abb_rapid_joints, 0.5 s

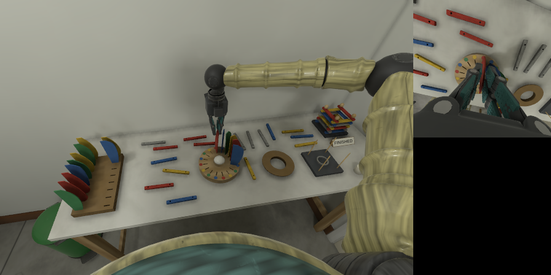R joints 101 50 72 110 -82 -82 -117, 685 -214 163, -9 0 -100, -9 -100 1, 12. Torso joints 660. Base. Camera 128 -22 729, 66 -18 -73, -26 -97 0
MoveAbsJ [100.8,49.8,72.3,109.8,-82.4,-81.8,-116.8], vmax, fine, tool0;
g_MoveTo 12.0;
Set_torso [659.9];
Set_base [0.0,0.0,0.0];

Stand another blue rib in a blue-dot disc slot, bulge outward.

MoveAbsJ [101.9,49.9,73.9,109.8,-80.9,-83.8,-116.6], vmax, fine, tool0;
